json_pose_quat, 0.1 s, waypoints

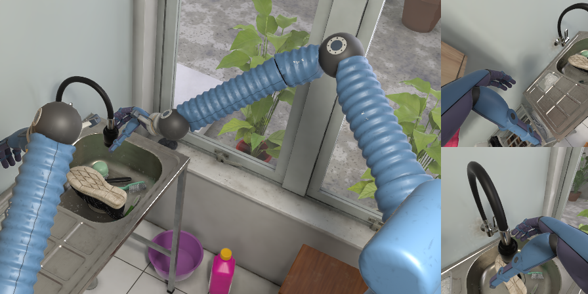R 923 -280 1021, 56 49 -67, 66 -76 0, 100, tips 15 -20 141, 23 95 142, 6 95 142, -10 96 138. L 785 113 1265, 0 0 -100, -100 0 0, 116, tips 15 27 139, 23 -111 142, 6 -111 142, -11 -111 137. Camera 48 683 2235, 34 -64 -69, -82 -56 11
{"right": {"position": [0.923, -0.280, 1.021], "rotation": [0.142, -0.855, -0.319, -0.382], "gripper": 0.100, "thumb": [0.015, -0.020, 0.141], "index": [0.023, 0.095, 0.142], "middle": [0.006, 0.095, 0.142], "ring": [-0.010, 0.096, 0.138]}, "left": {"position": [0.785, 0.113, 1.265], "rotation": [0.000, 0.707, -0.707, -0.001], "gripper": 0.116, "thumb": [0.015, 0.027, 0.139], "index": [0.023, -0.111, 0.142], "middle": [0.006, -0.111, 0.142], "ring": [-0.011, -0.111, 0.137]}}

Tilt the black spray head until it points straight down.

{"right": {"position": [0.888, -0.311, 1.063], "rotation": [0.143, -0.856, -0.322, -0.378], "gripper": 0.116, "thumb": [0.015, -0.028, 0.139], "index": [0.023, 0.111, 0.142], "middle": [0.006, 0.111, 0.142], "ring": [-0.010, 0.112, 0.138]}, "left": {"position": [0.786, 0.113, 1.265]}}
